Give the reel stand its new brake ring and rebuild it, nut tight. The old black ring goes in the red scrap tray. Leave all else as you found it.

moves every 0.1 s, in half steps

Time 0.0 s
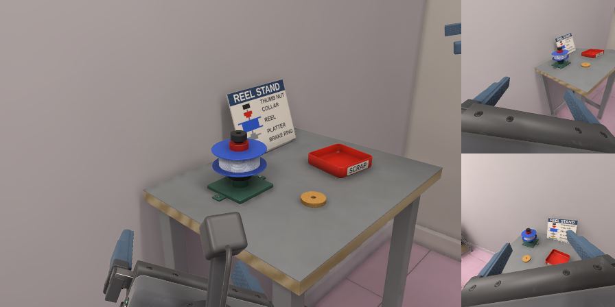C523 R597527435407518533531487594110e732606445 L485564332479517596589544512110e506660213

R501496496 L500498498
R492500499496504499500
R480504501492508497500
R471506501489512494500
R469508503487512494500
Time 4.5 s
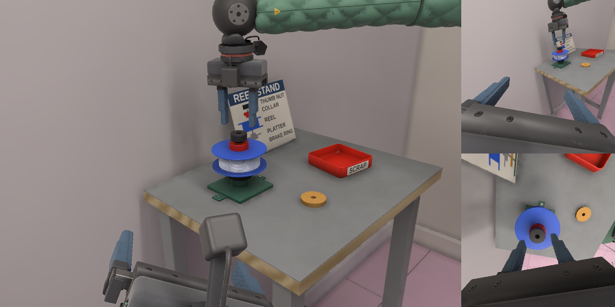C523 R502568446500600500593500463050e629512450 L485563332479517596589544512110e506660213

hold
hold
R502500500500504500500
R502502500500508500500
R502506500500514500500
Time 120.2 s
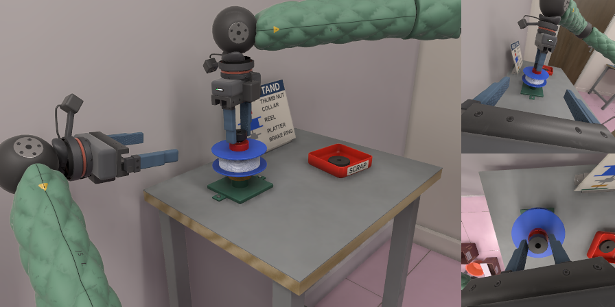C523 R501576446500600500551500586042e629517452 L465566416576514563564500423110e491620294

R501496496500386500500
R500496498500388500500e483508495
R500498498500388500500
R501496496500386500500
R501496496500384500500
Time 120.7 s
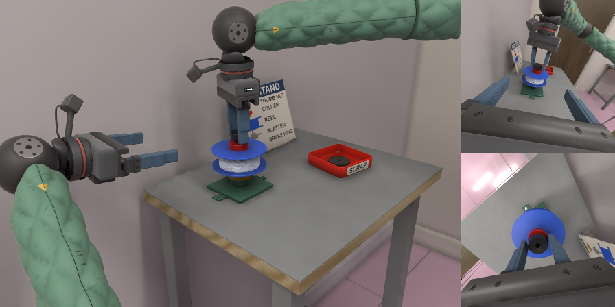C523 R501576446500600500453500588042e629517452 L465566416576514563564500423110e491620294

R502496498500384500500e482508497
R502496498500384500500
R501496496500388500500
R501496496500386500500e482510497
R500498498500388500500
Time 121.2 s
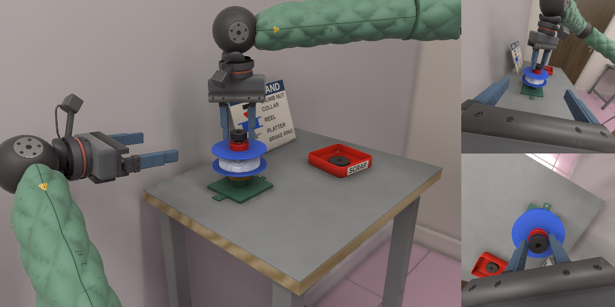C523 R501576446500600500400500504042e629517452 L465566416576514563564500423110e491620294

R501496496500386500500
R501496496500384500500e483506495
R500496498500386500500
R500496498500388500500
R501496496500388500500e482512497
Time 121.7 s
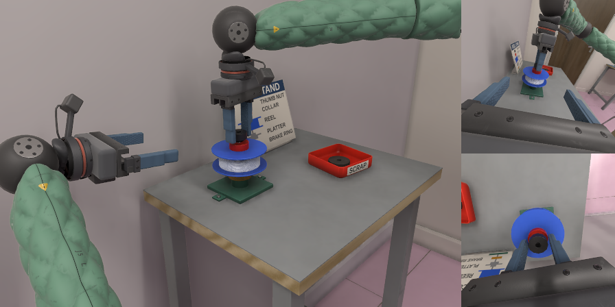C523 R501576446500600500445500417042e629517452 L465566416576514563564500423110e491620294

R501496496500392500500
R501496496500430500500
hold
R500496498502496500500
R500496498502500500488
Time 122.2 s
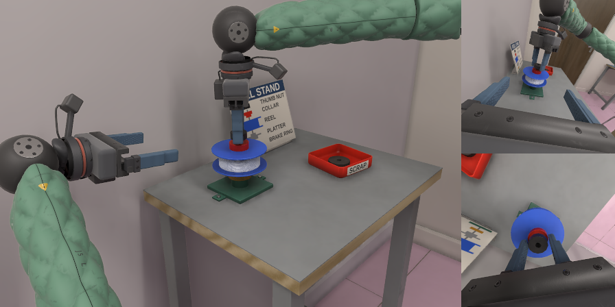C523 R501576446500600500493500400042e629517452 L465566416576514563564500423110e491620294

R501496496500500500500
hold
hold
R501496496500508500500
R501498496500546500494
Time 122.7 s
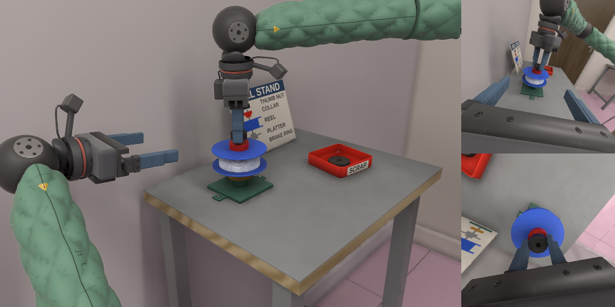C523 R501576446500600500491500400034e629517452 L465566416576514563564500423110e491620294

R501498496500586500500
R501498496500608500500e482490489
R501498496500616500500e481498493
R501498496500616500500e482508497
R501498496500612500500e482512499
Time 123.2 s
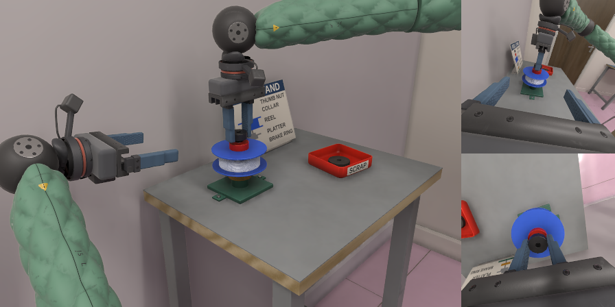C523 R501576446500600500416500446034e629513450 L465566416576514563564500423110e491620294

R501498496500616500500e482514499
R501498496500614500500e482514499
R501498496500612500500e482516499
R501498496500612500500e482516499
R501498496500614500500e482512497
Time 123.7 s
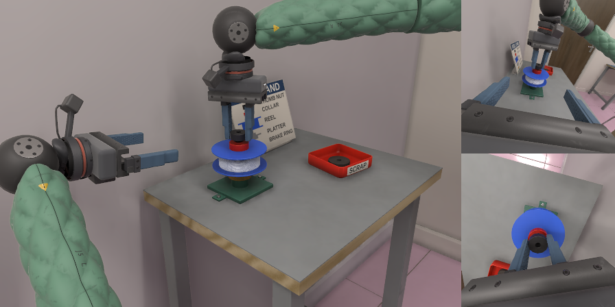C523 R501576446500600500411500545034e629513450 L465566416576514563564500423110e491620294

R501498496500614500500e482510497
R501498496500614500500e480512499
R501498496500612500500e480514499
R501498496500614500500e480514499
R501498496500614500500e480514499
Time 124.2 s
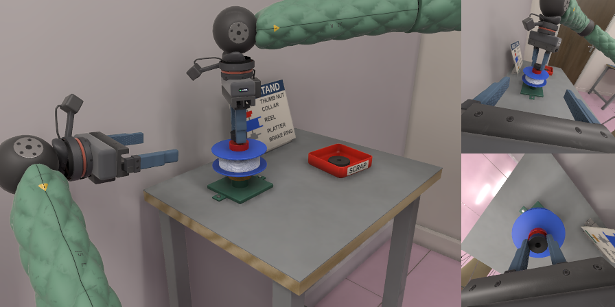C523 R501576446500600500491500600034e629513450 L465566416576514563564500423110e491620294

R501498496500616500500e480512499
R500498498500616500500e480516499
R500498498500616500500e480516499
R500498498500614500500e480512497
R500498498500616500500e480510497
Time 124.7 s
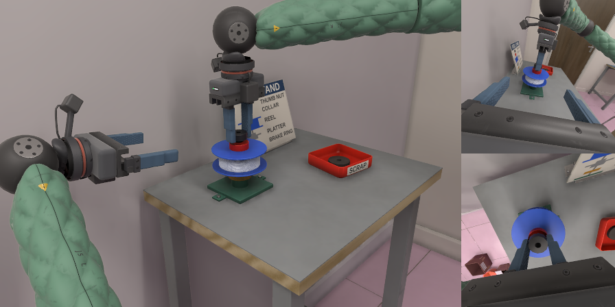C523 R501576446500600500581500558034e629513450 L465566416576514563564500423110e491620294

R500498498500614500500e480512499
R500498498500614500500e480512499
R500498498500614500500e480514499
R500498498500616500500e480516499
R500498498500614500500e480512497
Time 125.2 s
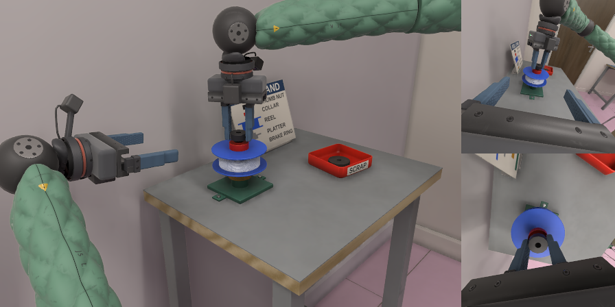C523 R501576446500600500592500461034e629513450 L465566416576514563564500423110e491620294

R500498498500616500500e480510497
R500498498500604500500e482514499
R500498498500568500500
hold
hold
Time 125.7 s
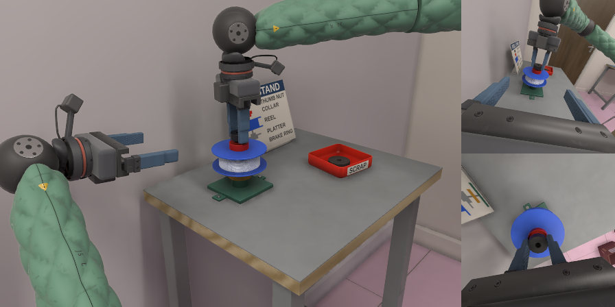C523 R501576446500600500543500410034e629513450 L465566416576514563564500423110e491620294

hold
R500498498500500500510
R500498498500500500508
hold
R501496496
R501494494500476500500
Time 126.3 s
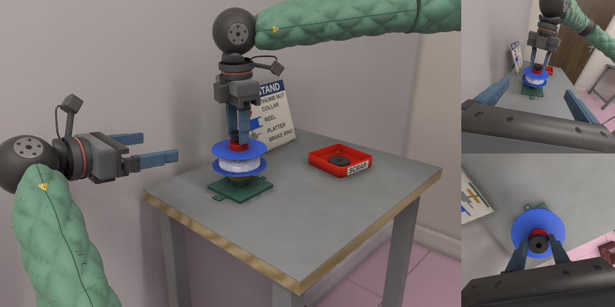C523 R501577446500600500543500410042e629513450 L465566416576514563564500423110e491620294

R501494496500434500500e483530505
R501496496500402500500
R502498498500388500500e483534507
R501496496500388500500
R501498496500388500500
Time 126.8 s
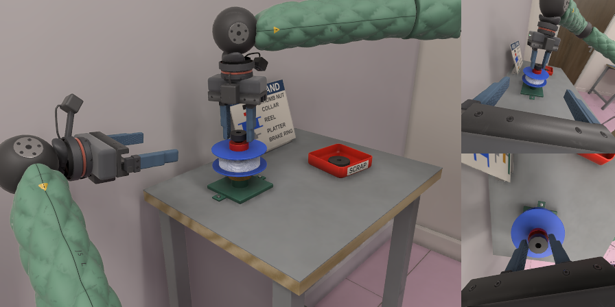C523 R501577446500600500595500468042e629517452 L465566416576514563564500423110e491620294

R501496496502386500500
R501496496502388500500
R500496498500390500500
R500496498500388500500e483508495
R500498498500388500500
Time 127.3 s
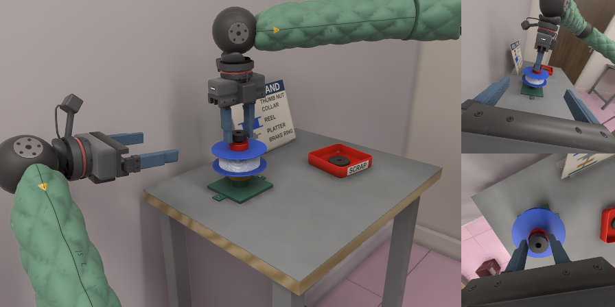C523 R501577446500600500577500564042e629517452 L465566416576514563564500423110e491620294

R501496496500390500500
R501496496500390500500
R503496496500390500500e482506497
R500496498500388500500
R500494498500390500500
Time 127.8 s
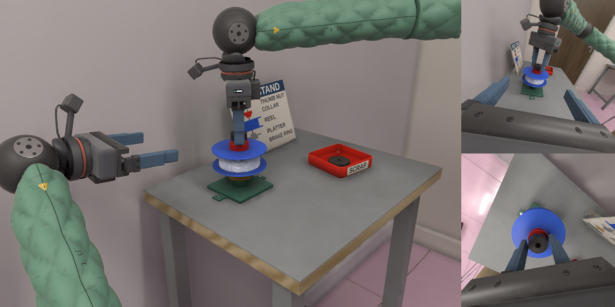C523 R501576446500600500488500599042e629517452 L465566416576514563564500423110e491620294

R501498496500386500500
R501498496500390500500e483506495
R500498498500390500500
R500494498500388500500
R501496496500388500500
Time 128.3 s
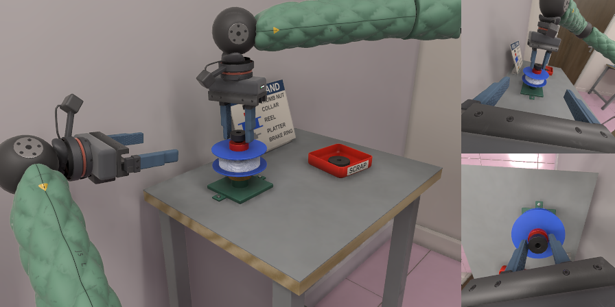C523 R501577446500600500409500541042e629517452 L465566416576514563564500423110e491620294

R501496496500390500500e482510497
R500496498500390500500
R500496498500388500500
R501498496500390500500e483506495
R503498496500386500500
